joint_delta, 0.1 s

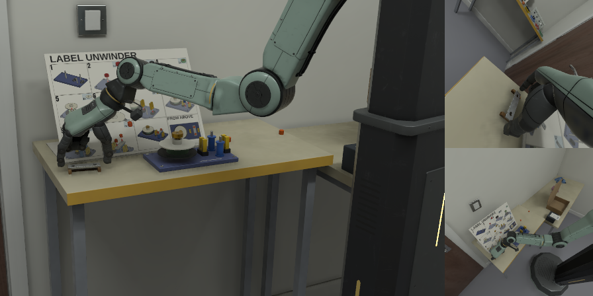R joints -25 17 79 18 -60 -55, 616 313 881, 27 -9 -96, 33 94 0, 64, tips 20 0 149, 19 113 150, 8 52 90, -13 49 79. Torso joints 771. Base. Camera -688 893 1372, 75 -59 -31, -61 -79 4

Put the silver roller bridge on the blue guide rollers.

R499498487503517494501t500499500i500499500m500500500r500500500 B500500500
